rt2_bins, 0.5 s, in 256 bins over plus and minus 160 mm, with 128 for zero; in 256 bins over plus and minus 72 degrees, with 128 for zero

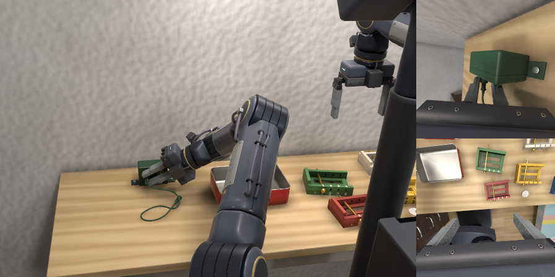R 404 -189 322, 0 0 -100, 0 -100 0, 110. L 627 288 41, 22 83 -52, 0 -53 -85, 23. Base. Camera -542 376 798, 86 -19 -47, -20 -98 3

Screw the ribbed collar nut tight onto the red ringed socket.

0 128 128 128 128 128 128 0 127 130 128 70 129 128 202 128 128 128
